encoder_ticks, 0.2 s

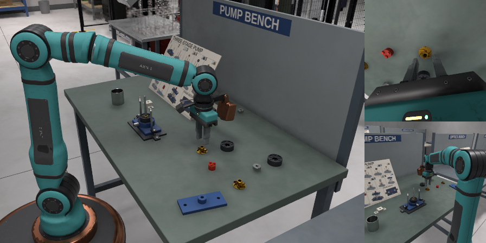R joints 35 -2 109 0 73 -30, 521 -327 56, 0 0 -100, 9 100 0, 36. Camera -152 -1163 694, 51 72 -47, 82 -57 0
2450,2024,3285,2048,2881,1706,36

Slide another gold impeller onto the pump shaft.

2450,2027,3294,2048,2871,1579,36
